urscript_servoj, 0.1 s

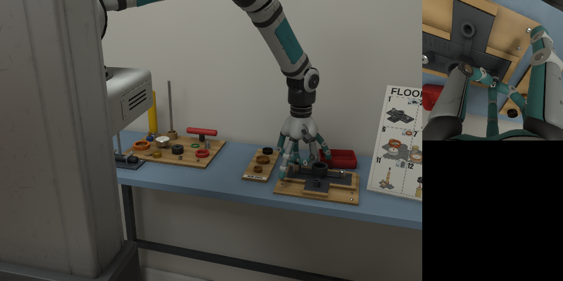R joints 36 71 70 0 38 -88, 572 -371 808, 0 0 -100, 61 79 0, 9, tips 0 -13 132, 97 -31 142, 8 10 133, -7 9 132, -96 -31 141. Torso joints 810. Base. Camera -592 -443 1356, 89 26 -38, 27 -96 -2
servoj([0.6267, 1.2453, 1.2238, -0.0020, 0.6658, -1.5340])
rq_move(240)
set_thumb([0.000, -0.013, 0.132])
set_index([0.097, -0.031, 0.142])
set_middle([0.008, 0.010, 0.133])
set_ring([-0.007, 0.009, 0.132])
set_little([-0.096, -0.031, 0.141])
set_torso([0.810])
set_base([0.000, 0.000, 0.0000])

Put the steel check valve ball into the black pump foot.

servoj([0.6272, 1.2469, 1.2212, -0.0021, 0.6685, -1.5244])
rq_move(241)
set_thumb([0.000, -0.013, 0.133])
set_index([0.096, -0.031, 0.142])
